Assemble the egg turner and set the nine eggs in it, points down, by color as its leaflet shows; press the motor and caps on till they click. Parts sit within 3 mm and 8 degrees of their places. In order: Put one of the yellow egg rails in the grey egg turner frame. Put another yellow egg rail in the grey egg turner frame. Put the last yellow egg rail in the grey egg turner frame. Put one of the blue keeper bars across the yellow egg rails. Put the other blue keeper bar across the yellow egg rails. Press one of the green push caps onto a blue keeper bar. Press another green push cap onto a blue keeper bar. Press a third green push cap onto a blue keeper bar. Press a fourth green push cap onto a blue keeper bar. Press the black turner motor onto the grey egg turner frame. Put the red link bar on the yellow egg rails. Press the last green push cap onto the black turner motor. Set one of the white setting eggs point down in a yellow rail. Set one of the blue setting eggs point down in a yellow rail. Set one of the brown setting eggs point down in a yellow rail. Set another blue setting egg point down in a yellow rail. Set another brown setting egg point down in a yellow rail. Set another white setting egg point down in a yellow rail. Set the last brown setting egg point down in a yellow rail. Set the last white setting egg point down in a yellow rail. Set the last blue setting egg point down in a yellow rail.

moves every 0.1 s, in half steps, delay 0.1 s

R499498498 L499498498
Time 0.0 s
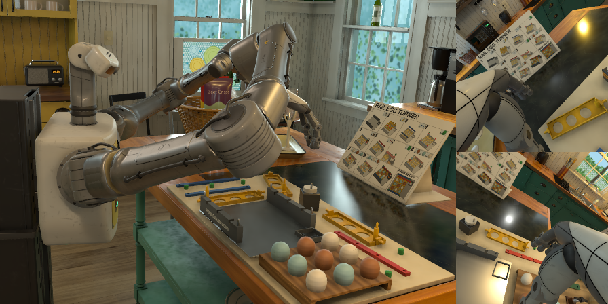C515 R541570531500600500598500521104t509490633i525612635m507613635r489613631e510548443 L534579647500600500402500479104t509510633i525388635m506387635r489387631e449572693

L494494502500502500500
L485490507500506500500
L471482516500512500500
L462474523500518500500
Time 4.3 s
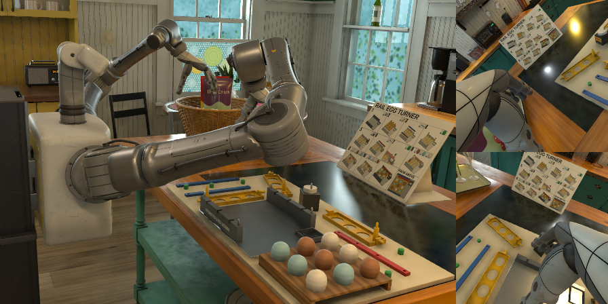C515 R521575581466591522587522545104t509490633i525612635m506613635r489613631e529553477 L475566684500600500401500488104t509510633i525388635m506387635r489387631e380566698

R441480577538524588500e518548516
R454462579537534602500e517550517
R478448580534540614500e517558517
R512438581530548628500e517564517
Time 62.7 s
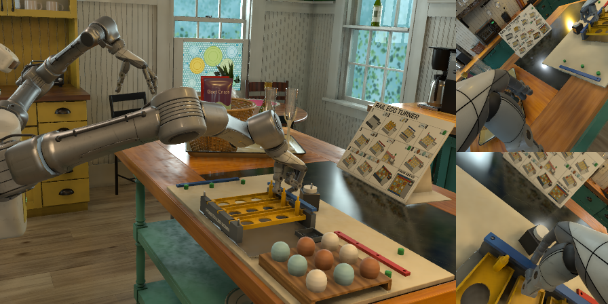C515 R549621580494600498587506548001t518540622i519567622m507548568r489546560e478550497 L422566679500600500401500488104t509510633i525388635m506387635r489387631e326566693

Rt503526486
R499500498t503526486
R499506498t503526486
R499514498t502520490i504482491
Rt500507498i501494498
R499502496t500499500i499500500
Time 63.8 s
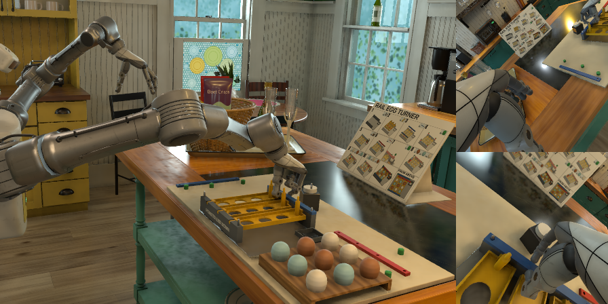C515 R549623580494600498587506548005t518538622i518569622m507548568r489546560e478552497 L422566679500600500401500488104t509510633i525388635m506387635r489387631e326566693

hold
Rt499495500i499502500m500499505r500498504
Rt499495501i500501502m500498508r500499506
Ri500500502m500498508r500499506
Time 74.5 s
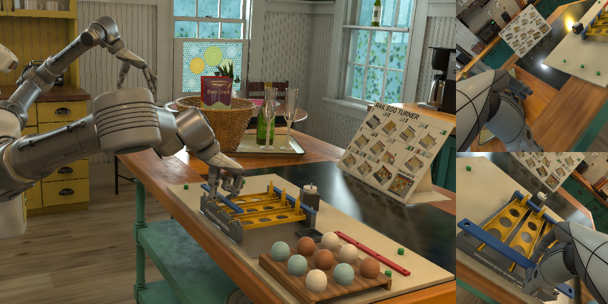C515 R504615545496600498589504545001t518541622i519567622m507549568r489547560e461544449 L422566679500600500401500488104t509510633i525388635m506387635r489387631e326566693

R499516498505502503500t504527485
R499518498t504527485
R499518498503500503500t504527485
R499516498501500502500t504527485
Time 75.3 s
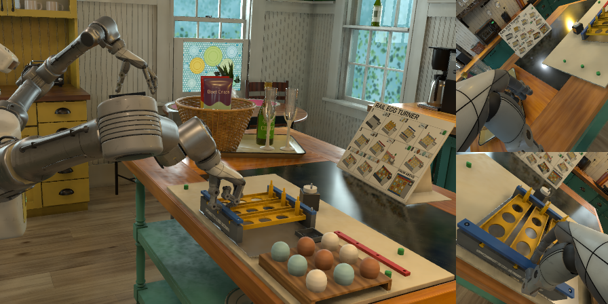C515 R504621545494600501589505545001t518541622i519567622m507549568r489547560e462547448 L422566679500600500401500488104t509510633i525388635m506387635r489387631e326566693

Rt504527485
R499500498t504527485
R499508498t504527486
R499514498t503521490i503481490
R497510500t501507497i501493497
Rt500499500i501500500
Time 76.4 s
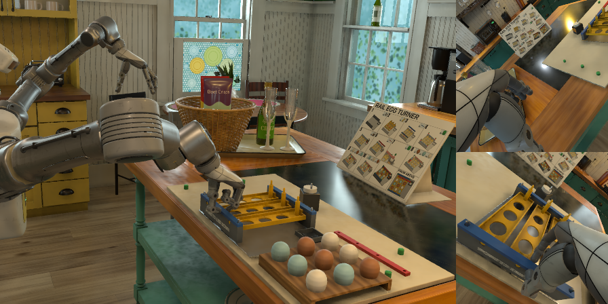C515 R504623545494600501589505545004t518539622i519569623m507549568r489547560e463548448 L422566679500600500401500488104t509510633i525388635m506387635r489387631e326566693

Rt498490500i498507501m500499506r500497506
Rt499493500i499504501m500500506r500497507
Ri500500501m500500507r500498507
Ri500498500m500500506
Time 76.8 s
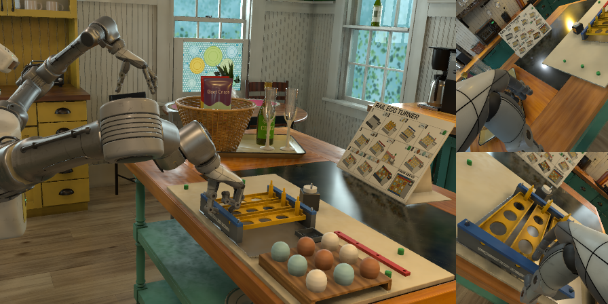C515 R504623545494600501589505545016t516530622i517576623m507548573r489544566e463548448 L422566679500600500401500488104t509510633i525388635m506387635r489387631e326566693

Ri500497500m500499505r500500503
Ri500497500
hold
R499496498
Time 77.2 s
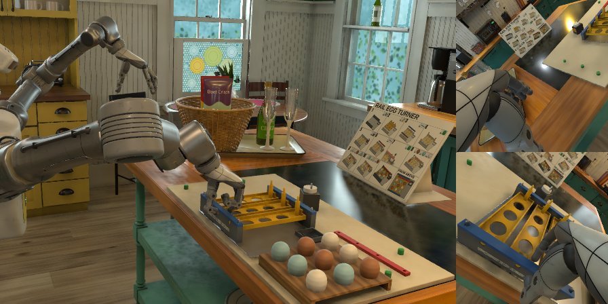C515 R504623545494600501589505545014t516529622i518573624m507547580r489543571e463548448 L422566679500600500401500488104t509510633i525388635m506387635r489387631e326566693

R500484500
R501470507
R504468533e511478535
R508476563e525478565
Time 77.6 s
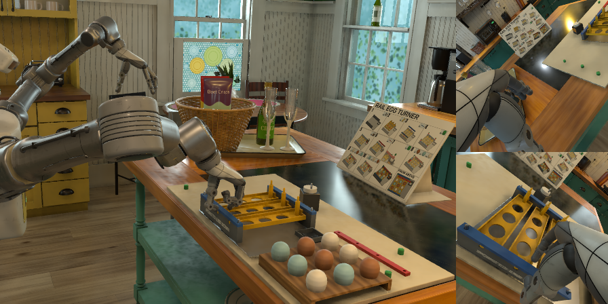C515 R504620546494600501589505545014t516529622i518572624m507547580r489544571e462547449 L422566679500600500401500488104t509510633i525388635m506387635r489387631e326566693

R513488588499500498500e536484587
R514496599500500497500e539492600
R514500602e535496603
R514500602502500496500e530502605
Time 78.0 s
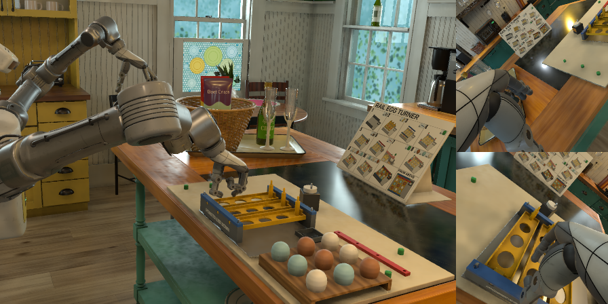C515 R507618563494600500589505545014t516529622i518572624m507547580r489544571e469543466 L422566679500600500401500488104t509510633i525388635m506387635r489387631e326566693

R514500602501500494500e524506605
R514500602e518508604
R514500602e514512605
R516500601502500496500e508516605
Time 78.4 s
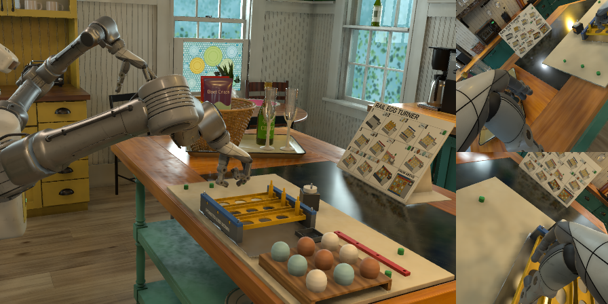C515 R511618586496600500589504545014t516529622i518572624m507547580r489544571e474543488 L422566679500600500401500488104t509510633i525388635m506387635r489387631e326566693

R516500601e503518604
R516500601502500496500e497522606
R516500601e492528607
R516500601502500496500e487532607
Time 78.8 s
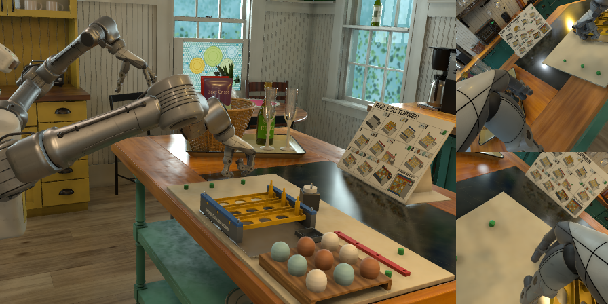C515 R514618609497600500589503545014t516529622i518572624m507547580r489544571e475546511 L422566679500600500401500488104t509510633i525388635m506387635r489387631e326566693

R516500601e479536610
R514500599501500494500
R514506589
R513512572502500496500
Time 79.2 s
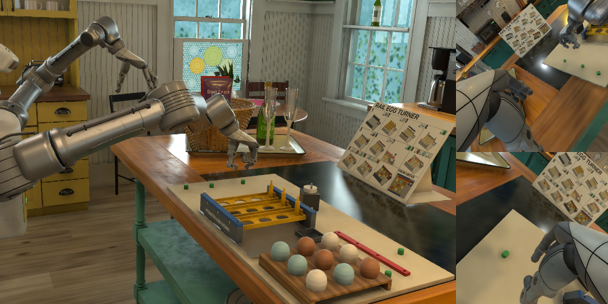C515 R518619631498600499589502545014t516529622i518572624m507547580r489544571e470553534 L422566679500600500401500488104t509510633i525388635m506387635r489387631e326566693

R509520542
R504524515
R502518499
hold
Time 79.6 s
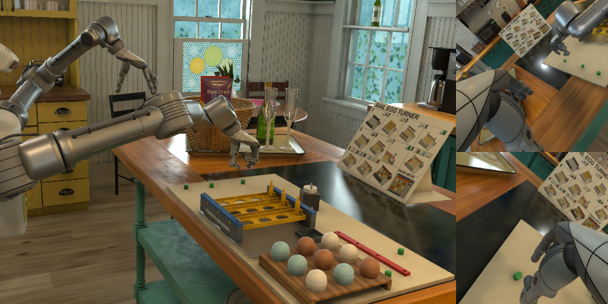C515 R520623642499600499589501545014t516529622i518572624m507547580r489544571e466561546 L422566679500600500401500488104t509510633i525388635m506387635r489387631e326566693

hold
hold
hold
hold
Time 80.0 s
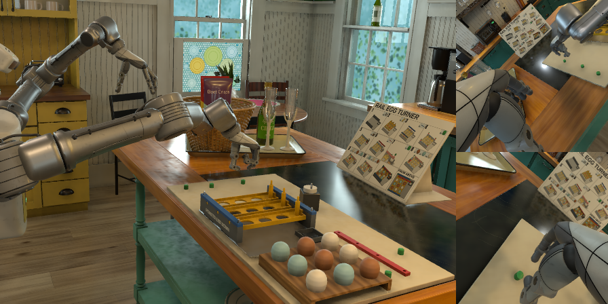C515 R520624642500600500589501545014t516529622i518572624m507547580r489544571e467561546 L422566679500600500401500488104t509510633i525388635m506387635r489387631e326566693

hold
R498496494
hold
hold
hold
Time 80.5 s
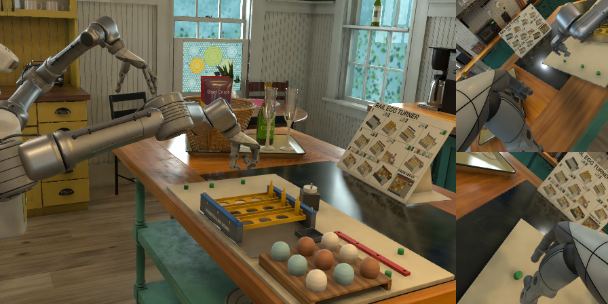C515 R520624642500600500589500545014t516529622i518572624m507547580r489544571e467561545 L422566679500600500401500488104t509510633i525388635m506387635r489387631e326566693

R500512497
R500526497502498499500
R499538498e501522507
R500544497
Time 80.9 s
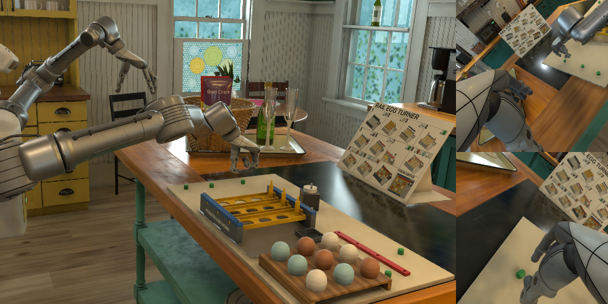C515 R520628642500600500589500546014t516529622i518572624m507547580r489544571e467563545 L422566679500600500401500488104t509510633i525388635m506387635r489387631e326566693

R499536498
R497524497
R499510496
R499502496
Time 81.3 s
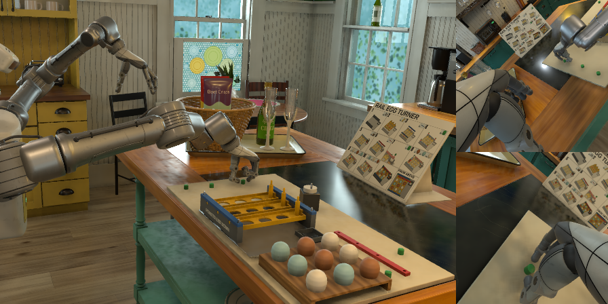C515 R520635642500600500589500546014t516529622i518572624m507547580r489544571e468566546 L422566679500600500401500488104t509510633i525388635m506387635r489387631e326566693

hold
Rt500502500i500498500
Rt501505500i501495500
hold
Rt501505500i501495500
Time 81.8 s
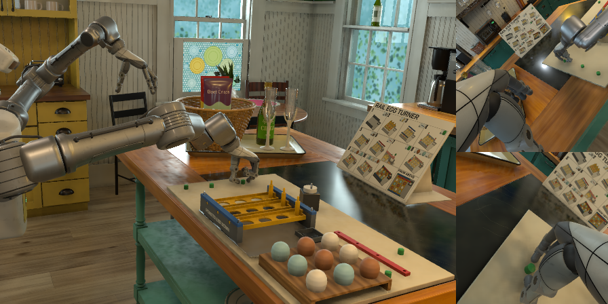C515 R521635642500600500589500546011t516531622i518570624m507547580r489544571e468567546 L422566679500600500401500488104t509510633i525388635m506387635r489387631e326566693

Rt501505500i500495500
Rt501505500i500495500
Rt501505500i500495500
Rt501510496i502490495m500500499r500500499
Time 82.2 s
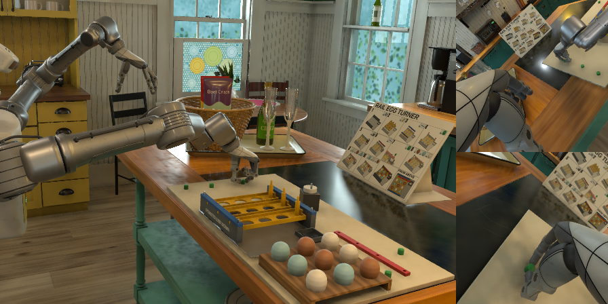C515 R521635642500600500589500546003t517537623i518565624m507547580r489544571e468567546 L422566679500600500401500488104t509510633i525388635m506387635r489387631e326566693

Rt502520491i504480488m500500497r500500497
Rt503528485i506473481m500500496
R497496497t503527487r500500497
R497482497t503528487m500500497r500500497
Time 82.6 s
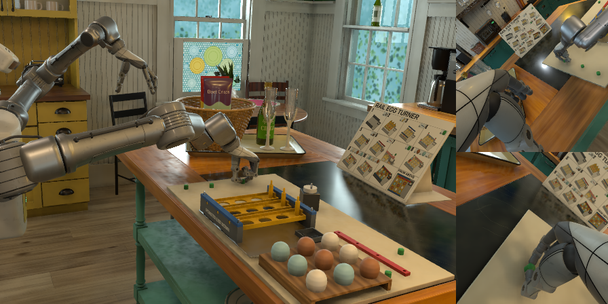C515 R521635642500600500589500546000t518538621i520563623m507547577r489544568e468567546 L422566679500600500401500488104t509510633i525388635m506387635r489387631e326566693

R499466493t503528487i505475484m500500497r500500497
R508452478t503528487m500500497r500500497
R517446458t503528487m500500497r500501497
R528450433t503528487m500500497r500501497e519462451
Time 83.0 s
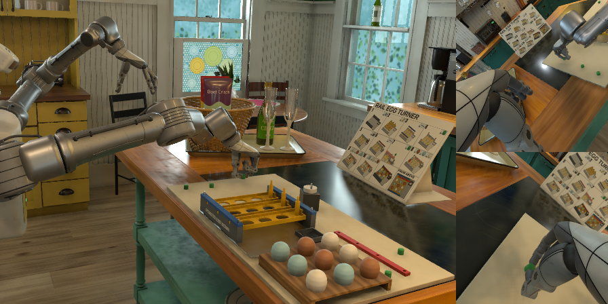C515 R521629640500600500589500546000t518539622i519563623m507547573r489544565e468563544 L422566679500600500401500488104t509510633i525388635m506387635r489387631e326566693

R535460414t503528487m500500497r500501497e524464431
R539466406t503527487m500501497r500501498e526472427
R541468404t503527487e521478425
R541468404498502501500t503527487r500502499
